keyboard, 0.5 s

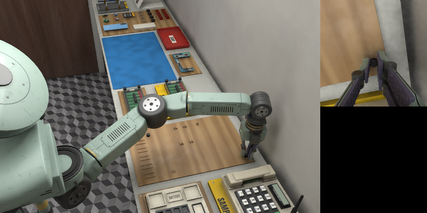R 336 937 783, 0 100 0, 100 0 -1, 13. Base. Camera 1783, 0 67 75, 100 0 0

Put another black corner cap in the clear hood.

> a19 r49 w8 x12
